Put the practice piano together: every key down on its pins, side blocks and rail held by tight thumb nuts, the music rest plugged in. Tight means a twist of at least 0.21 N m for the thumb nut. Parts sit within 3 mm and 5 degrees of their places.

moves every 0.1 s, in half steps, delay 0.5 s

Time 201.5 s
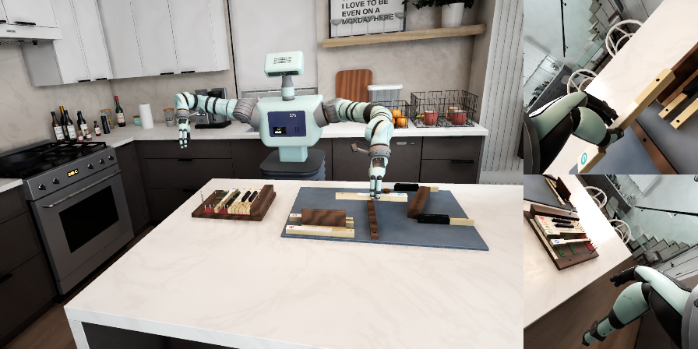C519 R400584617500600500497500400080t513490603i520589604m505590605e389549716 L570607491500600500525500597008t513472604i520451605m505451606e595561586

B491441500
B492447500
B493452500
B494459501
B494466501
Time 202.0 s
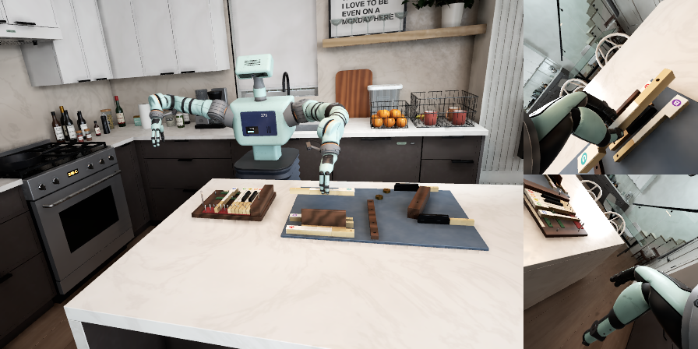C519 R366585634500600500497500400080t513490603i520589604m505590605e356549731 L536607508500600500525500597008t513472604i520451605m505451606e561561602

B495473500
B497481500
B499490500
hold
hold
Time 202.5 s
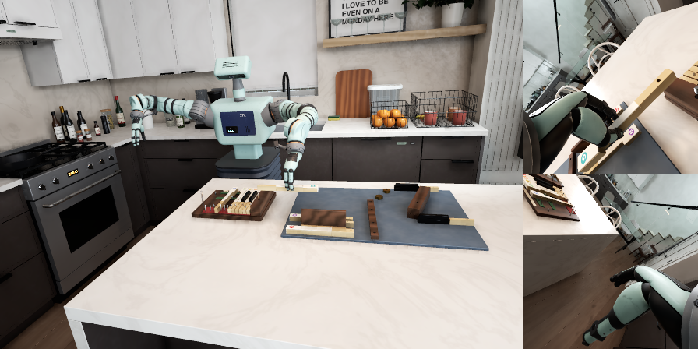C519 R341585645500600500497500400080t513490603i520589604m505590605e333549742 L512607519500600499525500597008t513472604i520451605m505451606e538562613

hold
hold
hold
L497494505
hold
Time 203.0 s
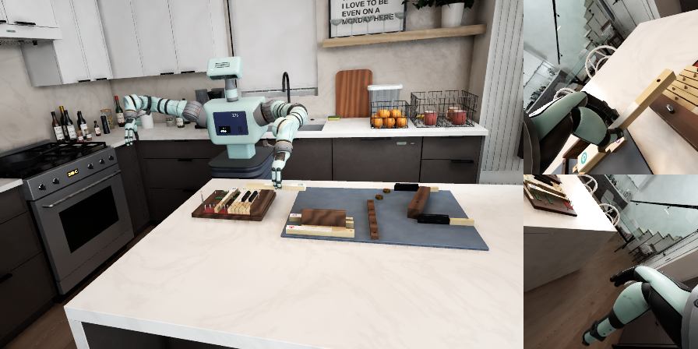C519 R335585648500600500497500400080t513490603i520589604m505590605e328549744 L505607522500600500525500597008t513472604i520451605m505451606e533562615

hold
hold
hold
L493490510500492500500
L482484518500484500500
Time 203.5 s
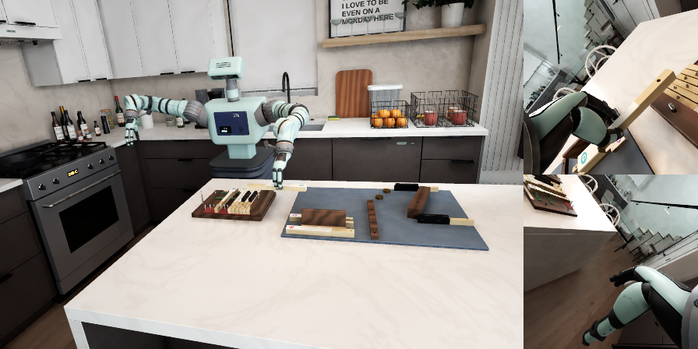C519 R335585648500600500497500400080t513490603i520589604m505590605e328549744 L505607522500600500525500597008t513472604i520451605m505451606e533561615

L474488524500474500500
L465496529500466500500
L456496536500458500500
L449496540502452499500
L446496543502448499500
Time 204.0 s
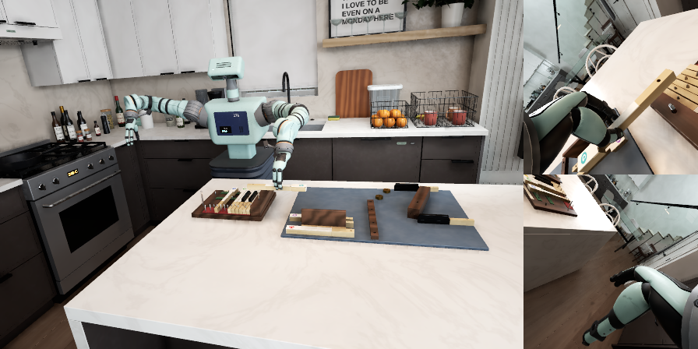C519 R336585648500600500497500400080t513490603i520589604m505590605e328549744 L505607523500600500521500598008t513472604i520451605m505451606e535559615

L444496543500446500500
L444496543499444498500
L446496545499444498500e426476490
L444498545499446498500e421480494
L444498545502446499500
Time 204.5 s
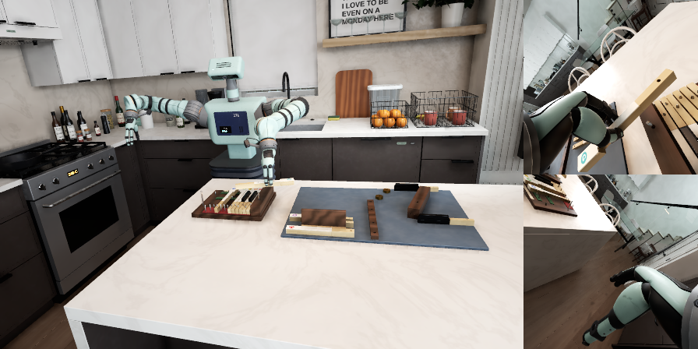C519 R336585648500600500497500400080t513490603i520589604m505590605e328549744 L493606531500600500483500599008t513472604i520451605m505451606e531552615

L444504545502446499500
L444510543502446499500
L446516543500448500500
L451526541500450500500
L461534532500458500500
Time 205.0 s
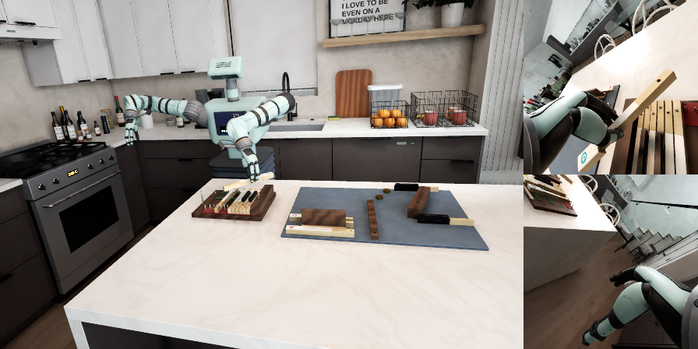C519 R335585648500600500497500400080t513490603i520589604m505590605e328549744 L478606543502600499437502577008t513472604i520451605m505451606e513547613

L470538525500470500500
L484536517502482499500
L495528510
L501514504500498500500
hold
